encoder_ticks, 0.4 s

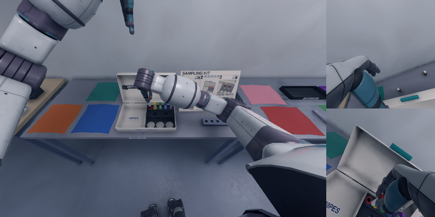R joints 63 30 -60 114 24 -102 74, 654 -44 164, -1 -1 -100, 97 -24 -1, 7, tips 21 41 153, 30 66 155, 6 71 154. L joints 99 17 -55 86 49 -104 51, 785 -20 530, -1 0 -100, -100 0 1, 119, tips 22 14 152, 30 -130 154, 6 -130 154. Torso joints 548. Base. Head -14 50. Camera 130 -17 674, 62 -16 -77, -24 -97 0
2764,2391,1362,3350,2326,882,2887,7,21,41,153,30,66,155,6,71,154,3171,2239,1424,3021,2610,861,2632,119,22,14,152,30,-130,154,6,-130,154,548,0,0,2048,1889,2617

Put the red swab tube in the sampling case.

2746,2388,1344,3293,2298,952,2882,0,23,58,148,29,55,150,6,66,152,3170,2240,1424,3022,2611,862,2632,119,22,14,152,30,-130,154,6,-130,154,549,0,0,2048,1888,2617
